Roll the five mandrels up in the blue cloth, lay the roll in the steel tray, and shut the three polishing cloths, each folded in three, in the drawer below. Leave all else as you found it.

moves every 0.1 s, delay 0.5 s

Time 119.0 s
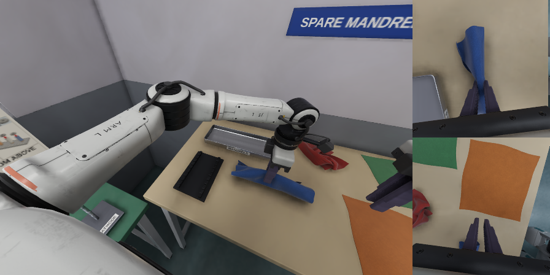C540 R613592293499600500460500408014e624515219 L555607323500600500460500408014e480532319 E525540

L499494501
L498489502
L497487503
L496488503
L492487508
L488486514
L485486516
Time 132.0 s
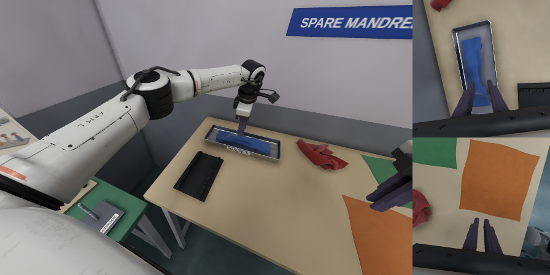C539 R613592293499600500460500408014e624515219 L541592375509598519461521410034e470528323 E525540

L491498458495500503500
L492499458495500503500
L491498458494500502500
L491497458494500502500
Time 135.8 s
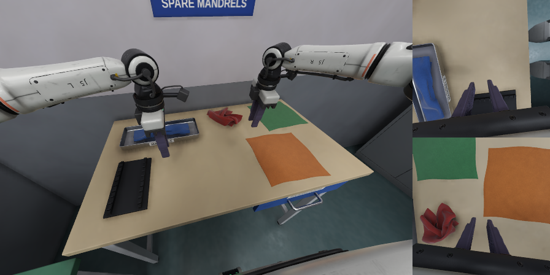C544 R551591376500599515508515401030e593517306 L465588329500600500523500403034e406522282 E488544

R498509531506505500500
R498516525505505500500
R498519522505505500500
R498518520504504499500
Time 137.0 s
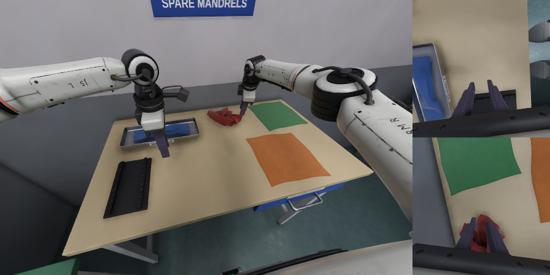C544 R549601410505594534486534407030e566530315 L465589329500600500523500403034e406522282 E488544

R501519513505506500500
R500523510
R501520505
R500516501
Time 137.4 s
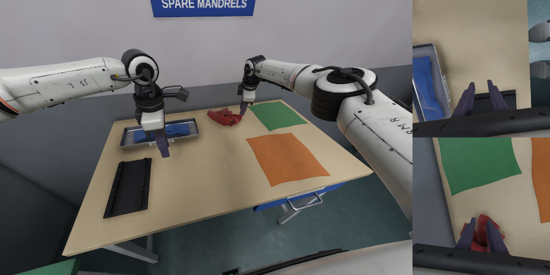C544 R549601410505594534486534407030e566530315 L465589329500600500523500403034e406522282 E488544

R500511500
R501506500500501499500
R500502500
hold
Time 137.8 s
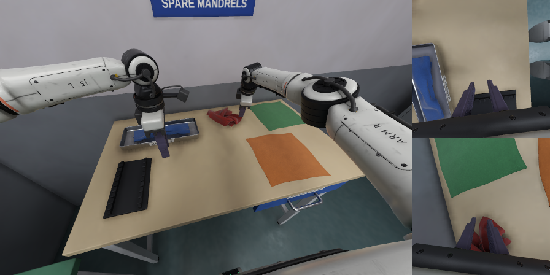C544 R549609414507592538481538410034e560537315 L465589329500600500523500403034e406522282 E488544

hold
R500500500500500500490
hold
hold
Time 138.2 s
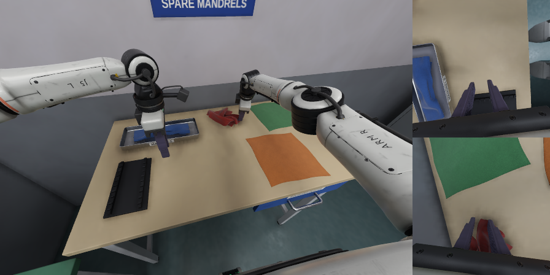C544 R549613414508592538481538410034e558539315 L465589329500600500523500403034e406522282 E488544

hold
R500500500500500500490
R500501500501499500500
R499502500501499500486
R500503500
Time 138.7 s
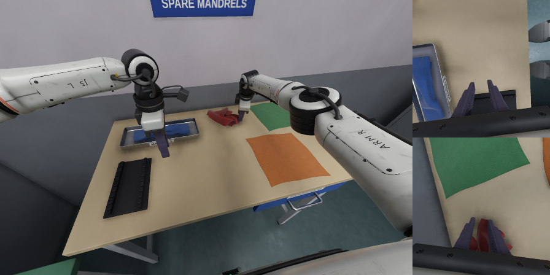C544 R549613414508592538481538410025e558539315 L465589329500600500523500403034e406522282 E488544

hold
R500502500
hold
hold
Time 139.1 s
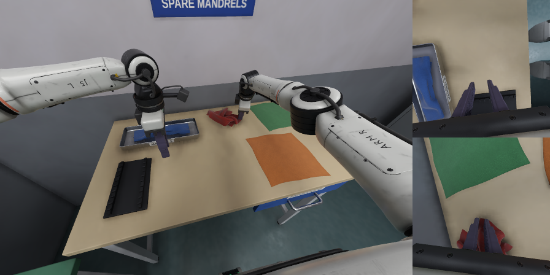C544 R549613414508592539482539410002e560539315 L465589329500600500523500403034e406522282 E488544

hold
R497484495
R494469490500498500500
R492463486501497500500
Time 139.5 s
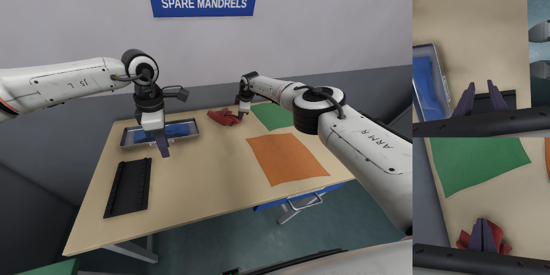C544 R549614414508592539482539410002e560539315 L465589329500600500523500403034e406522282 E488544

R489466484502496500500
R487467484502495500500
R487467484502494500500
R487467484502494500500e514473491
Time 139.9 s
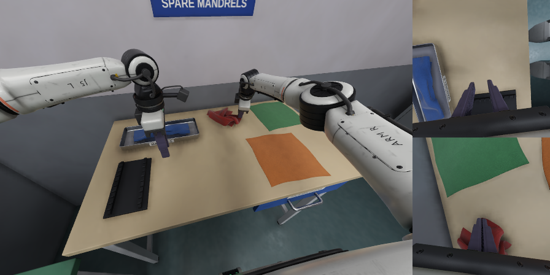C544 R547607412508592539483540410002e566532315 L465589329500600499523500403034e406522282 E488544

R487467484502495500500e511475491
R486467484502495500500
R487466484502495500500
R488466481502495500500
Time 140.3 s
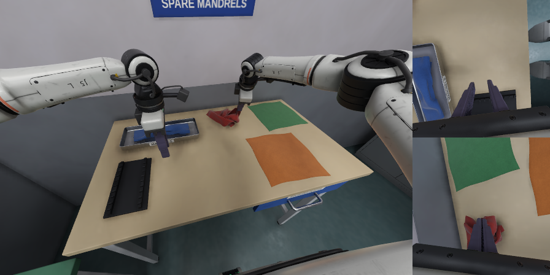C544 R542592405505590543489544411002e577520312 L465589329500600499523499403034e406522282 E488544

R488467478502494500500
R488467477503494500500
R488466478503494500500
R488467477502494500500
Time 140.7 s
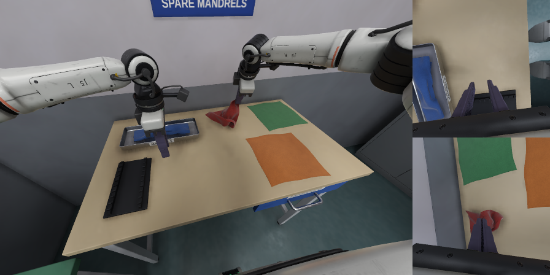C544 R536575397501588547497547412002e582510308 L465588329500600499523499403034e406522282 E488544

R489467477502495500500
R488467477502495500500e506484487
R489467477502494500500e506484487
R493471477502495500500
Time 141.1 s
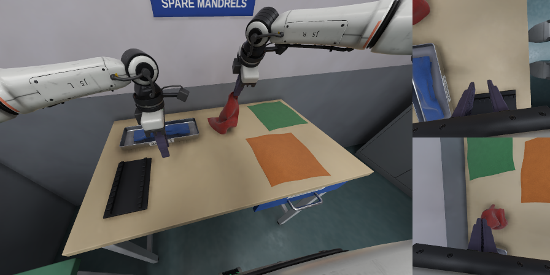C544 R531562388497586551504551414002e588502302 L465588329500600499523500403034e406522282 E488544

R496475477501496501500
R498476476501496500500
R498476476501496500500
R498476477501496500500
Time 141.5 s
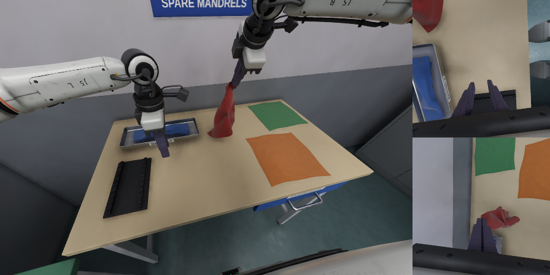C544 R526547378493584554511554417002e591495297 L465588329500600499523499403034e406522282 E488544

R498478479501496500500
R499486487
hold
hold
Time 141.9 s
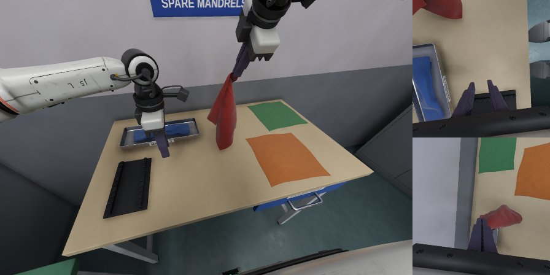C544 R524536367489582555516557419002e596492291 L465588329500600499523500403034e406522282 E488544

hold
hold
hold
hold
